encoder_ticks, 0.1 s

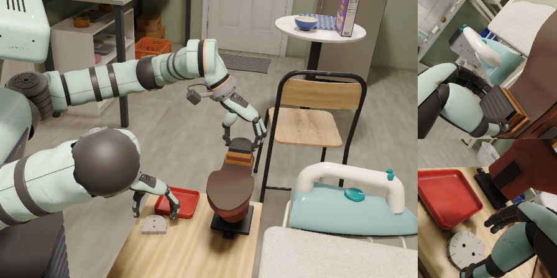R joints 133 39 -100 127 -140 91 -87, 450 11 42, 0 0 -100, 100 4 0, 65, tips 13 0 105, 18 78 106, 3 78 105. L joints 107 45 -49 88 102 -112 84, 635 55 202, 0 0 -100, -97 24 0, 43, tips 13 -12 104, 17 -66 105, 3 -67 105. Torso joints 106. Base. Camera 510 -736 673, 6 86 -50, 100 -4 5
3565,2489,910,3494,452,3080,1064,65,13,0,105,18,78,106,3,78,105,3267,2559,1493,3048,3209,773,3004,43,13,-12,104,17,-66,105,3,-67,105,106,0,0,2048

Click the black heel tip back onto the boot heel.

3541,2478,892,3497,419,3072,1088,60,13,5,105,18,76,106,3,76,105,3266,2560,1493,3050,3209,773,3005,29,13,-14,105,17,-65,105,3,-66,105,106,0,0,2048
